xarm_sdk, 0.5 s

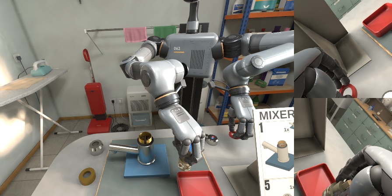R 704 66 145, 3 5 -100, 62 78 6, 15, tips 17 29 123, 25 60 125, 6 60 124, -14 43 56. L 499 223 87, -1 0 -100, -92 -39 0, 19, tips 17 -27 123, 25 -61 123, 6 -65 124, -13 -42 57. Base. Camera 985 70 453, -82 -33 -46, -35 94 -4
right.set_servo_cartesian([704.5, 65.8, 144.6, 176.8, -0.1, 141.3])
right.set_gripper_position(129)
right.move_thumb(16.6, 29.2, 123.0)
right.move_index(24.7, 60.2, 125.2)
right.move_middle(5.6, 60.3, 124.0)
right.move_ring(-13.5, 42.6, 56.3)
left.set_servo_cartesian([499.2, 222.9, 86.6, 179.8, 0.2, -67.2])
left.set_gripper_position(171)
left.move_thumb(16.9, -27.3, 122.7)
left.move_index(24.8, -61.0, 123.4)
left.move_middle(5.6, -65.2, 124.3)
left.move_ring(-13.5, -42.1, 56.8)
base.move(0.0, 0.0, 0.0)

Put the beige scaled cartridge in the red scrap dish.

right.set_servo_cartesian([716.2, 104.9, 119.4, 176.7, 0.1, 137.8])
right.set_gripper_position(3)
right.move_thumb(20.6, 58.2, 112.0)
right.move_index(23.7, 42.1, 118.1)
right.move_middle(5.6, 46.9, 117.5)
right.move_ring(-13.4, 42.2, 56.8)
left.set_servo_cartesian([499.3, 223.2, 86.6, 179.7, 0.2, -67.2])
left.set_gripper_position(43)
left.move_thumb(18.6, -39.0, 119.2)
left.move_index(24.4, -56.3, 121.5)
left.move_middle(5.6, -57.3, 121.4)
left.move_ring(-13.4, -42.1, 56.7)
